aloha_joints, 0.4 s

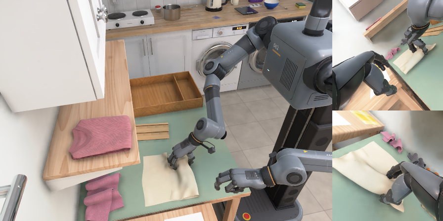R joints 49 17 -81 83 13 -71 89, 544 89 839, 0 0 -100, 100 2 0, 51, tips 17 14 124, 27 80 125, 6 82 124, -13 42 57. L joints -40 42 -5 136 17 -26 16, 421 294 942, 40 -10 -91, -89 21 -41, 60, tips 17 -8 123, 27 -84 125, 6 -84 125, -13 -41 67. Torso joints 735. Base. Camera 681 720 1699, -9 -76 -64, -99 16 -5
[-0.694, 0.725, -0.082, 2.381, 0.304, -0.459, 0.284, 0.62, 0.017, -0.008, 0.123, 0.027, -0.084, 0.125, 0.006, -0.084, 0.125, -0.013, -0.041, 0.067, 0.856, 0.293, -1.417, 1.455, 0.223, -1.246, 1.559, 0.53, 0.017, 0.014, 0.124, 0.027, 0.080, 0.125, 0.006, 0.082, 0.124, -0.013, 0.042, 0.057, 0.735, 0.000, 0.000, 0.000]

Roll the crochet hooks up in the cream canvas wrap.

[-0.693, 0.725, -0.082, 2.380, 0.304, -0.460, 0.284, 0.62, 0.017, -0.008, 0.123, 0.027, -0.084, 0.125, 0.006, -0.085, 0.125, -0.013, -0.041, 0.067, 0.858, 0.291, -1.415, 1.446, 0.226, -1.240, 1.556, 0.37, 0.018, 0.025, 0.123, 0.027, 0.074, 0.124, 0.006, 0.075, 0.123, -0.013, 0.042, 0.057, 0.735, 0.000, 0.000, 0.000]
